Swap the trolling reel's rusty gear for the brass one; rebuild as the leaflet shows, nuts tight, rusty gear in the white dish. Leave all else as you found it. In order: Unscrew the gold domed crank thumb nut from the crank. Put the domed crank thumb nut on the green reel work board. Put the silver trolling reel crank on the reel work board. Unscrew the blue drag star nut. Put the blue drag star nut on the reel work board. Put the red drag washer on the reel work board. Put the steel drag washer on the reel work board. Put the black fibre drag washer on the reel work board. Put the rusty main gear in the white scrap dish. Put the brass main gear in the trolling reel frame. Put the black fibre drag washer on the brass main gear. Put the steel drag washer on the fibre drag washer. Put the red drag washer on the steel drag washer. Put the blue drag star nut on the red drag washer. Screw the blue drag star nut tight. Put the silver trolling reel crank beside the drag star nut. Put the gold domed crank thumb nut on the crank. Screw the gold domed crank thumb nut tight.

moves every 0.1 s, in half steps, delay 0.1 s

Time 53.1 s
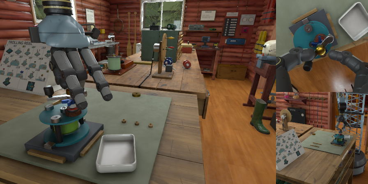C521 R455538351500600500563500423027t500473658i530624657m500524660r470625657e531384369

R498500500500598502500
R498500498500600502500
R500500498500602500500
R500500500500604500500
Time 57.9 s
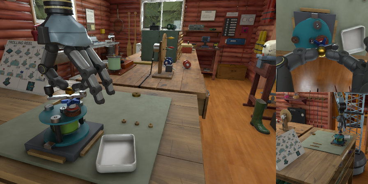C521 R454538352500600500596500472014t500480659i530599674m500517661r470599674e535390379

Rt500509495i500496502m500487493r500496502
Rt500510494m500485492
Rt500507495i500498501m500489494
Rt500503498i500501500m500495498r500501500
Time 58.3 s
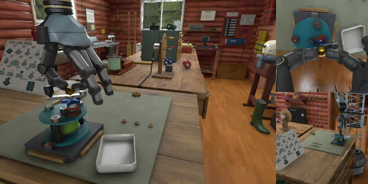C521 R454538352500600500596500472014t500480658i530596676m500517661r470596676e535390379

Rt500499500m500501500r500502499
Ri500501499
Rt500499500
Rt500498500i500502499m500502500r500502499
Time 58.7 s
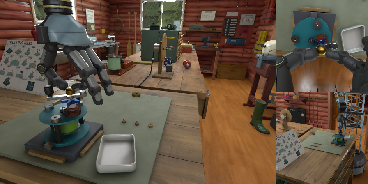C521 R455538351500600500596500472015t500479658i530596676m500518661r470597675e535390379

Rt500497500m500504500
Rt500494500i500509495m500506500r500509496
Rt500495500i500516491r500515492
R500498500i500516490m500503499r500516490
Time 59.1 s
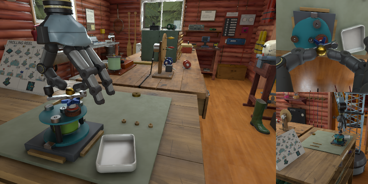C521 R455538351500600500596500472024t500475658i530602673m500522661r470603672e535390379

Ri500515490r500515489
Ri500512491r500512490
R500500500500502500500i500509493r500509493
R500502498500532500500e485476466
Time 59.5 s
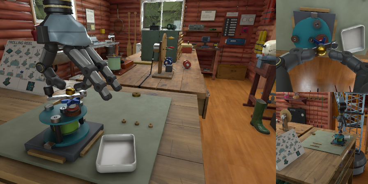C521 R455538351500600500596500472028t500473658i530621660m500524660r470620660e535390379

R500502498500568500500t500501500i500502498r500503498e473454434
R498498498500590502500
R500498500500596500500
R502500502500596500500i500503498
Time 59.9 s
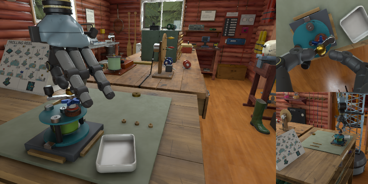C521 R454538351500600500576500435027t500473658i530623659m500524660r470625657e531383369

R498500502500598500500
R499502496500600500500i500502498
R500502498500602500500
R500500502500602500500
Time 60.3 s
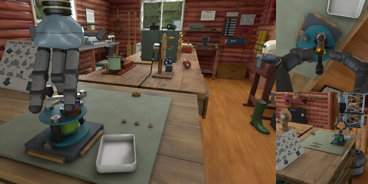C521 R454539351500600500504500400027t500474658i530625657m500524660r470625657e528380360

R500498502500604502500
R500500498500604500500
R500502498500604500500
R500502500500604500500
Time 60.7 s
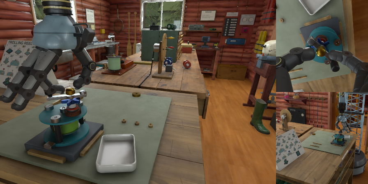C521 R454539351500600500433500426027t500474658i530625657m500524660r470625657e525377351

R500500502500604500500
R500500502500604500500
R500500500500604500500
R500500500500602500500t500503500m500497500
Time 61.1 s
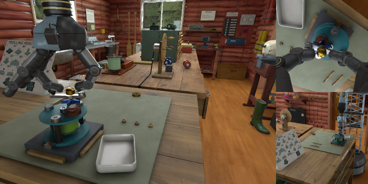C521 R454539352500600500400500494027t500474658i530625657m500524660r470625657e522377341

R500500500500602500500t500505500m500495500
R502502500502588500500
R502502500502548500500t500504500m500495500
R500500500500514500500t500503500m500495500
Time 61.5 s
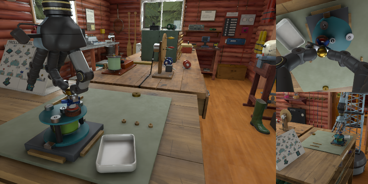C521 R454539352500600500419500558019t500478658i530625657m500520660r470625657e520377331

Rt500503500m500499500
Rt500504500m500501500
Rt500500499m500497499
R502500500500484500500t500501498i500496503m500493497r500498502
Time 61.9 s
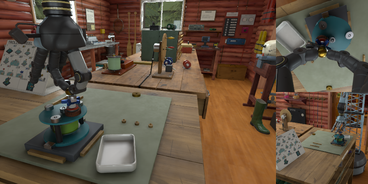C521 R454539352500600500420500560016t500481659i530625657m500520661r470625657e520377331

R500500500500444500500i500494505m500492497r500496503
R502500500500410500500i500493506r500496504
R502500498500396500500t500502499i500495504m500494498
R502500498500394500500i500496503r500495504
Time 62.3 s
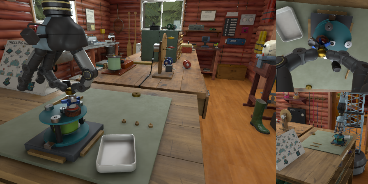C521 R454539352500600500402500518015t500480658i530619662m500518660r470621660e521377335

R500500500500394500500i500497502r500497503
R500500500500396500500
R500500500500396500500r500498501
R500500500500396500500t500503498i500499501r500499500
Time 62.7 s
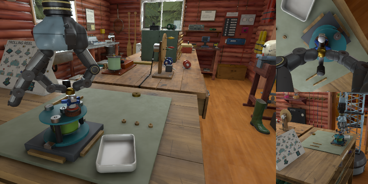C521 R454539351500600500413500452014t500479658i530615664m500517660r470618663e523377345

R500500500500396500500t500504498i500498502m500494497r500498501
R500500500500396498500t500506498i500496503m500493497r500496503
R500500500500396498500t500506497i500496503m500492496r500495504
R500500500500396500500t500507497r500494504
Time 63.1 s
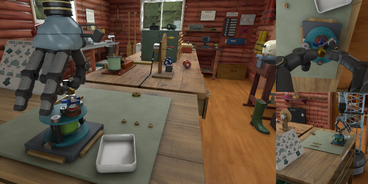C521 R454539351500600500472500404014t500479658i530614666m500517660r470615664e526379355

R498500500500398500500i500496502m500491496r500495503
R498500498500402500500t500508496i500497502m500490495r500496503
R498500498498404500500i500496502m500489495r500497502
R500500498498404500500t500509495i500496502m500488494r500496502
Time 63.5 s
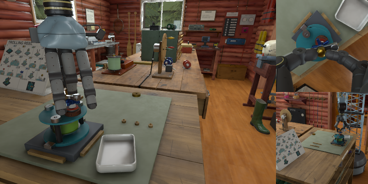C521 R455539352500600501553501415014t500479658i530609669m500517660r470609669e529382364

R500500498500406500500i500495503
R500500498500408500500t500510495i500496502m500487493r500496502
R501498496500436498500i500496502m500486493r500497502e514522532
R501494496t500511494i500496502m500485492r500496502e513516526
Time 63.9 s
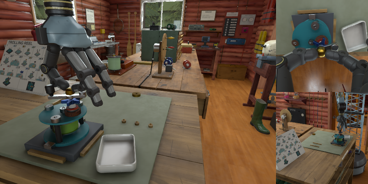C521 R455539352500600500592500461014t500479658i530604671m500517660r470605671e532386373

R501494496i500497502r500496502e506506513
Rt500512493i500496502m500484491r500496502
Ri500496502m500483491r500496502
R500502498500500500500
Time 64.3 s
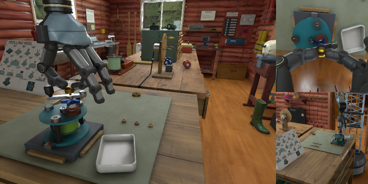C521 R455537352500600500596500472014t500479659i530599674m500517660r470599674e534388376

Rt500511493i500497502m500484491r500496502
R502496498t500510494m500485492
R502488500i500498501m500486493
R512484512500504500500m500487493
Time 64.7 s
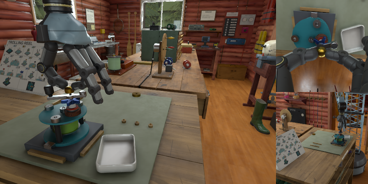C521 R455537351500600500596500472014t500479659i530596676m500517660r470596676e534387376

R529486524500510500500t500509495i500499500m500487494
R552492544500516500500
R569498558498520500500m500488494
R579504568498522500500
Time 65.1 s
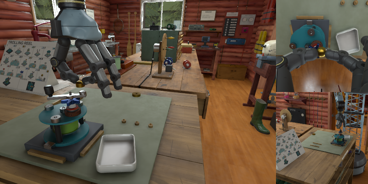C521 R462535358500600500593500464014t500479659i530595676m500517661r470595676e537382379

R583506570500522500500
R581506568500522498500
R580504566500524498500
R581504568500524500500
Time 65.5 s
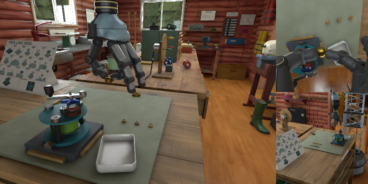C521 R477536370500600500587500451014t500479659i530595676m500517661r470595676e545375387

R581506570498522500500
R581506568498522498500e547484541
R581506568500524498500e545484537
R581506568500524498500
